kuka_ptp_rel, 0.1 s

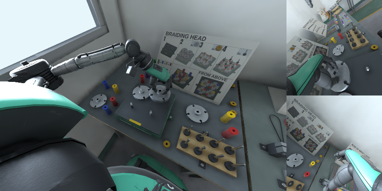R joints 7 122 31 130 102 -66 56, 421 -213 321, 0 0 -100, 100 0 0, 96, tips 15 -12 123, 21 106 124, 4 106 125, -13 107 122, -28 104 102. L joints 66 70 -57 122 96 -62 -23, 425 155 120, -1 -1 -100, -35 94 0, 22, tips 13 -29 124, 24 -65 125, 6 -67 125, -10 -43 56, -22 -42 51. Torso joints 219. Base. Head 31 43. Camera 137 43 463, 51 38 -77, 51 -86 -8

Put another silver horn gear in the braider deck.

L: PTP_REL {A1 -0.37, A2 0.13, A3 -0.13, A4 -0.06, A5 -0.14, A6 0.36, A7 -0.30}
L: GRIP(6.9)
